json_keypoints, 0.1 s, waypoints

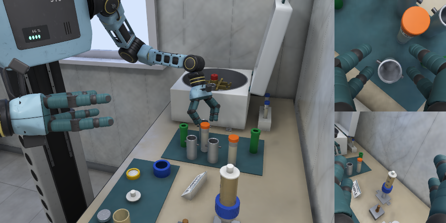R 518 -131 401, 40 91 -10, 89 -36 29, 112, tips 19 -66 131, 19 66 131, -19 66 131, -19 -66 131. L 403 393 104, 42 -23 -88, -48 -88 0, 48, tips 19 32 131, 19 -32 131, -19 -32 131, -19 32 131. Base. Camera 903 -361 602, -61 65 -45, 75 66 -5
{"right": {"points": [469.2, -240.5, 413.2, 459.5, -107.7, 381.5, 576.1, -155.3, 420.0], "thumb": [18.6, -65.8, 131.2], "index": [18.6, 65.7, 131.2], "middle": [-18.6, 65.7, 131.2], "ring": [-18.6, -65.7, 131.2]}, "left": {"points": [352.0, 420.9, 209.4, 386.4, 363.0, 104.4, 418.9, 423.0, 104.1], "thumb": [18.5, 32.1, 131.0], "index": [18.6, -32.3, 131.2], "middle": [-18.6, -32.0, 130.9], "ring": [-18.6, 32.5, 131.4]}, "base": [0.0, 0.0, 0.000]}

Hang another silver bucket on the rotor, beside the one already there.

{"right": {"points": [469.5, -240.1, 413.0, 459.8, -107.2, 381.4, 576.4, -154.8, 420.0]}, "left": {"points": [351.4, 419.9, 204.6, 385.7, 361.8, 99.6, 418.5, 422.4, 99.4], "thumb": [18.5, 31.9, 131.0], "index": [18.6, -32.6, 131.1], "middle": [-18.6, -32.1, 130.7], "ring": [-18.6, 32.2, 131.5]}, "base": [-0.7, 0.3, 0.000]}
